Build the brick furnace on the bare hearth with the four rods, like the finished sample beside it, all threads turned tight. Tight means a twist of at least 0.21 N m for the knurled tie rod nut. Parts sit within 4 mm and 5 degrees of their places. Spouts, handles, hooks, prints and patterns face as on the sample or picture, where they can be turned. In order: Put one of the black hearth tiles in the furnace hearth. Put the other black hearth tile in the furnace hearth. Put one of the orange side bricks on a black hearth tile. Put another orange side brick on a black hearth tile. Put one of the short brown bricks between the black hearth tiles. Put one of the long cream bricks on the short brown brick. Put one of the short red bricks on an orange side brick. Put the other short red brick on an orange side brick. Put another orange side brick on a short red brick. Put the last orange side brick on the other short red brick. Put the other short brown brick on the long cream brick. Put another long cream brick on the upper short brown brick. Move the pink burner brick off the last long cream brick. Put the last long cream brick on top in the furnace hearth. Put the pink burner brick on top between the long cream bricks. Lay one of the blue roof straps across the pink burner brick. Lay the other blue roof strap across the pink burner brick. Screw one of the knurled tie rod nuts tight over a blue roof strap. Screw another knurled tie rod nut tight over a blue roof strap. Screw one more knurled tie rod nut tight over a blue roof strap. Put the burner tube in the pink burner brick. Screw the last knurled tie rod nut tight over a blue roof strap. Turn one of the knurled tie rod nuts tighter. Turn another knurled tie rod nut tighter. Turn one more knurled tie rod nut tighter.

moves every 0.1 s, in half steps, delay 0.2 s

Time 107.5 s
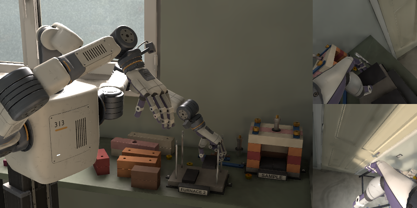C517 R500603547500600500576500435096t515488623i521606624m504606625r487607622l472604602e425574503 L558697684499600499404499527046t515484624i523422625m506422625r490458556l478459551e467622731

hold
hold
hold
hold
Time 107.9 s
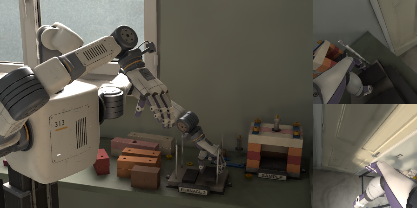C517 R500603547500600500576500435096t515488623i521606624m504606625r487607622l472604602e425574503 L558708684499600499404500527046t515484624i523422625m506422625r490458556l478459551e470625731

L500504500501500503500
L500508500501502503500
L501512498501502503500
L501512498
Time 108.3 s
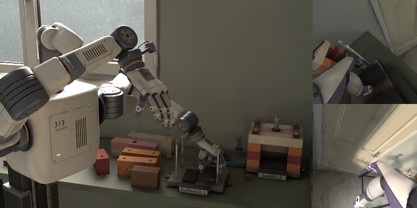C517 R500603547500600500576500435096t515488623i521606624m504606625r487607622l472604602e425574503 L558708684499600499404499527046t515484624i523422625m506422625r490458556l478459551e471625731

L501512498
L500512500
L500512500
L498512499
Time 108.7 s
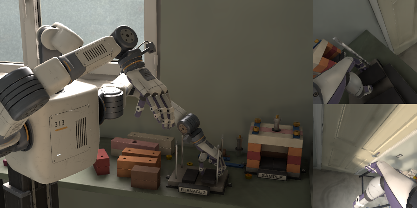C517 R500603547500600500576500435096t515488623i521606624m504606625r487607622l472604602e425574503 L558710684498600500404498528046t515484624i523422625m506422625r490458556l478459551e473625730

hold
L500502500
hold
hold
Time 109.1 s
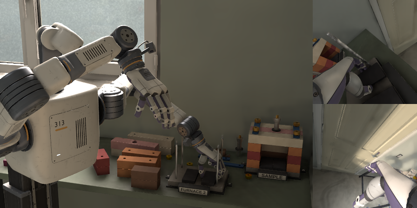C517 R500603547500600500576500435096t515488623i521606624m504606625r487607622l472604602e425574503 L558713684498600499404498528046t515484624i523422625m506422625r490458556l478459551e473626730

Lt501478496i499511499m500511498
Lt501500500i500501500m500501500
Lt500502500i500498500m500498500
Lt500503500i500496500m500496500
Lt500509499i500490500m500491500r500501502l500501502
Li500492500r501503503l501502503
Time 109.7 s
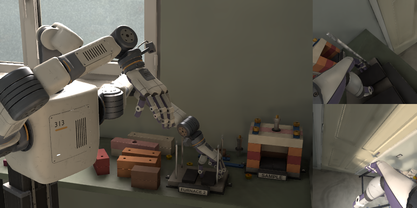C517 R500603547500600500576500435096t515488623i521606624m504606625r487607622l472604602e425574503 L558713684498600499404498528051t515487625i523421625m506421625r490458556l478459551e473626730

Lt500504500i500498500m500498500r500501506l500501505
Lt500499500r500500504
L500500500502500504500r500500503l500500502
L503496499504500512500t500498500r500500502l501500502
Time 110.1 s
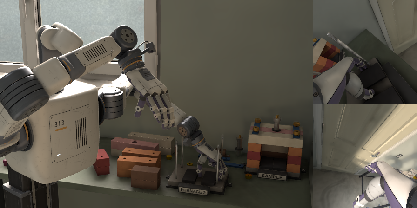C517 R500603547500600500576500435096t515488623i521606624m504606625r487607622l472604602e425574503 L558713684498600499404498528065t515494624i523413625m506414626r490460561l478461555e473626730

L507492497506500520500r500500502
L507490493507500529500r500500502
L504492493509500530500r500500502l500500502
L501492496507500526500r500500502
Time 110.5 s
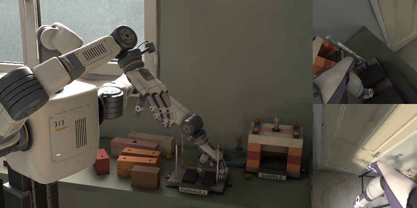C517 R500603547500600500576500435096t515488623i521606624m504606625r487607622l472604602e425574503 L558712684488599502405488527062t515492624i523415625m506415626r490460563l479460558e477623729

L493494500503500517500
L483496503r500500501
L477498506502500501500
L474500507e477502506
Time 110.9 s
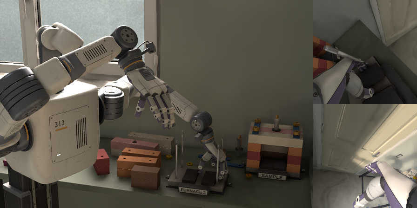C517 R500603547500600500576500435096t515488623i521606624m504606625r487607622l472604602e425574503 L557710683473596506408472527062t515492624i523415625m506415626r490460566l478461559e485621727

L478500505
L485500505
L491500503i501501500
hold
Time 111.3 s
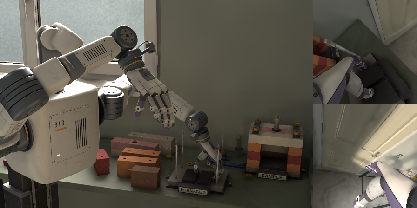C517 R500603547500600500576500435096t515488623i521606624m504606625r487607622l472604602e425574503 L552710684473596507408472527062t515492624i523415625m506415626r490460566l478461559e481621729

Lm500501499
hold
hold
Li499500500
R491502492 L500490500m500500501
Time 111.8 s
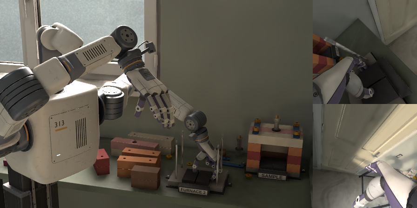C517 R500603547500600500576500435096t515488623i521606624m504606625r487607622l472604602e425574503 L552710685473596507408472527061t515492624i524415625m506416625r490460566l478461559e480620729

R477508477 L500472500
R457516455 L500446500
R437524435 L499420497e470494506
R425528422 L498400499e468494505
R418530417 L498392499e471492505
